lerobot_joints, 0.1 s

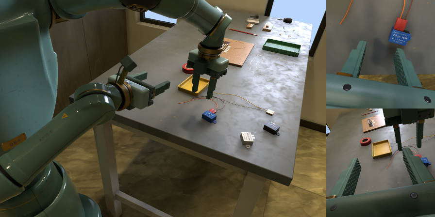R joints 56 -9 -73 90 -129 34 -25, 348 317 969, -4 98 -17, 100 4 -1, 66. L joints 119 -8 118 105 56 77 -25, 417 470 889, 0 -6 -100, 100 -7 0, 44. Torso joints 265. Camera 728 -144 1322, -48 64 -60, 78 62 3
{"right_j1.pos": 55.6, "right_j2.pos": -9.3, "right_j3.pos": -72.8, "right_j4.pos": 90.0, "right_j5.pos": -129.3, "right_j6.pos": 34.3, "right_j7.pos": -24.8, "right_grip.pos": 60, "left_j1.pos": 118.8, "left_j2.pos": -7.8, "left_j3.pos": 117.7, "left_j4.pos": 105.2, "left_j5.pos": 55.6, "left_j6.pos": 76.9, "left_j7.pos": -25.4, "left_grip.pos": 40, "t1.pos": 264.6}

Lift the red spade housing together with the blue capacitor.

{"right_j1.pos": 55.6, "right_j2.pos": -9.3, "right_j3.pos": -72.8, "right_j4.pos": 90.1, "right_j5.pos": -129.2, "right_j6.pos": 34.2, "right_j7.pos": -24.8, "right_grip.pos": 60, "left_j1.pos": 114.7, "left_j2.pos": -5.7, "left_j3.pos": 117.1, "left_j4.pos": 97.9, "left_j5.pos": 57.5, "left_j6.pos": 75.3, "left_j7.pos": -23.8, "left_grip.pos": 40, "t1.pos": 264.6}
